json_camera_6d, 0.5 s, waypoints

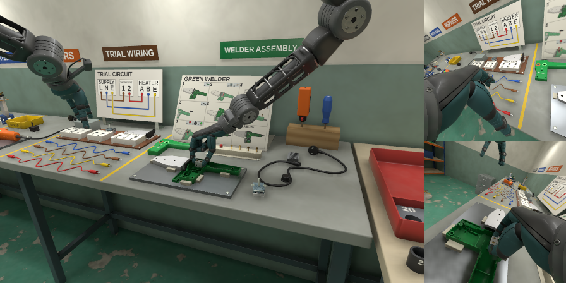R -43 63 839, -21 96 19, -91 -26 31, 9, tips 15 30 124, 15 64 125, 6 45 63, -10 43 56. L -382 -65 779, 18 89 42, 37 33 -87, 96, tips 15 12 123, 21 -106 124, 4 -106 125, -13 -107 122. Base. Camera 399, -4 -93 -36
{"right": {"position": [-0.043, 0.063, 0.839], "rotation": [-0.350, 0.106, -0.931, -0.914, -0.258, 0.314], "gripper": 0.009, "thumb": [0.015, 0.030, 0.124], "index": [0.015, 0.064, 0.125], "middle": [0.006, 0.045, 0.063], "ring": [-0.010, 0.043, 0.056]}, "left": {"position": [-0.382, -0.065, 0.779], "rotation": [0.912, -0.309, 0.268, 0.367, 0.331, -0.869], "gripper": 0.096, "thumb": [0.015, 0.012, 0.123], "index": [0.021, -0.106, 0.124], "middle": [0.004, -0.106, 0.125], "ring": [-0.013, -0.107, 0.122]}, "base": [0.000, 0.000, 0.000]}

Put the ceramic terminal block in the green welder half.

{"right": {"position": [-0.042, 0.066, 0.841], "rotation": [-0.351, 0.108, -0.930, -0.914, -0.257, 0.315], "gripper": 0.000, "thumb": [0.016, 0.040, 0.121], "index": [0.017, 0.054, 0.122], "middle": [0.006, 0.045, 0.063], "ring": [-0.010, 0.043, 0.056]}, "left": {"position": [-0.382, -0.065, 0.779], "rotation": [0.912, -0.309, 0.268, 0.368, 0.332, -0.869], "gripper": 0.096, "thumb": [0.015, 0.012, 0.123], "index": [0.021, -0.106, 0.124], "middle": [0.004, -0.106, 0.125], "ring": [-0.013, -0.107, 0.122]}, "base": [0.000, 0.000, 0.000]}
